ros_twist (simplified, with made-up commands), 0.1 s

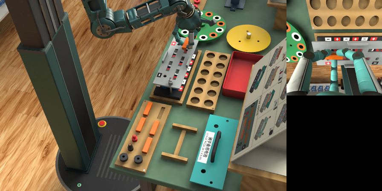R 397 155 118, -3 0 -100, -60 -80 2, 20, tips 0 -18 151, 14 8 150, -19 11 152. Base. Camera 563 -1014 1114, -21 64 -74, 97 22 -8

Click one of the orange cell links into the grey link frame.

twist: {linear: {x: 0.002, y: 0.011, z: -0.024}, angular: {x: 0.00, y: 0.00, z: 0.00}}
gripper: {position: 0.005}
thumb: {thumb_x: 0.000, thumb_y: 0.000, thumb_z: 0.000}
index: {index_x: 0.000, index_y: 0.000, index_z: 0.000}
middle: {middle_x: 0.000, middle_y: 0.000, middle_z: 0.000}
cmd_vel: {linear: {x: 0.000, y: 0.000}, angular: {z: 0.00}}
